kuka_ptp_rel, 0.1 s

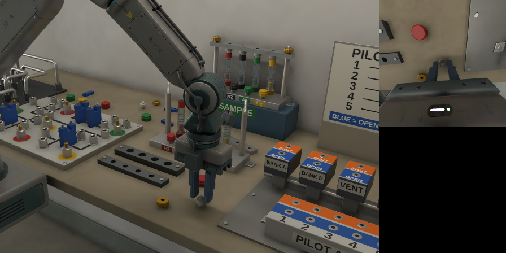R joints 49 36 -19 101 16 45 -76, 296 -463 882, 0 0 -100, 0 -100 0, 24. Torso joints 490. Base. Camera -357 -849 1369, 77 49 -40, 55 -83 3

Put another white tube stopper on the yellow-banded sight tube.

PTP_REL {A1 0.01, A2 0.24, A3 -0.05, A4 -0.48, A5 -0.12, A6 0.76, A7 0.13}
GRIP(0.0)
